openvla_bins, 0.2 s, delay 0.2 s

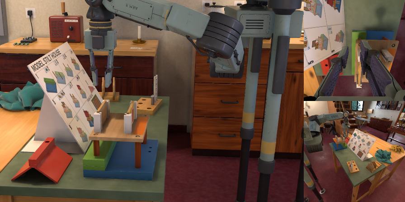R -148 -63 1192, -2 95 30, 100 4 -6, 24. Base. Camera 510, 1 -95 -30

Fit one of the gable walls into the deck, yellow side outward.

123 119 164 129 125 127 51 128 128 128
